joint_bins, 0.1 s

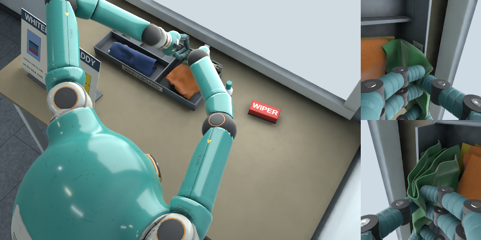R joints 118 -2 -90 41 75 -40 -124, 620 296 128, 52 46 -72, -70 -25 -67, 0, tips 0 -8 145, 12 7 145, -12 5 148. L joints 123 91 -121 114 -134 34 91, 596 363 128, 68 -1 -74, 72 24 65, 0, tips 0 8 145, 12 -4 146, -12 -4 146. Torso joints 410. Base. Camera -79 -410 1264, 34 40 -85, 79 -62 3

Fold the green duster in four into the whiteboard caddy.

128 128 128 130 129 125 129 0 128 128 128 128 128 128 128 128 128 127 129 128 130 130 127 127 0 128 128 128 128 128 128 128 128 128 128 128 128 128
